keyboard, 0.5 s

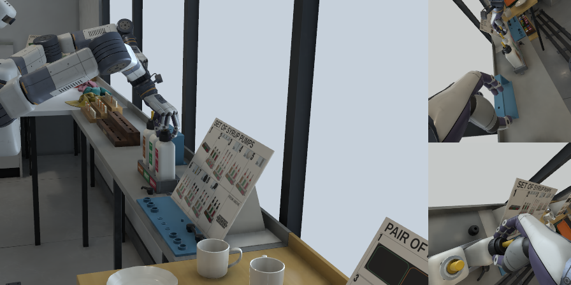R -145 465 1890, 0 100 1, 88 0 -47, 30, tips 8 24 124, 24 67 125, 5 72 126, -10 43 56, -22 42 51. L -314 356 2339, 0 100 0, -58 0 82, 52, tips 15 -13 124, 23 -81 126, 6 -81 125, -10 -40 66, -21 -39 59. Base. Camera 659, 1 25 97, 100 -4 0

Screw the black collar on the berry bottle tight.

R> z14 thumb -20 -52 20 index 4 30 7 middle -1 34 11 ring 0 -1 1 little 0 -1 1 L> x1
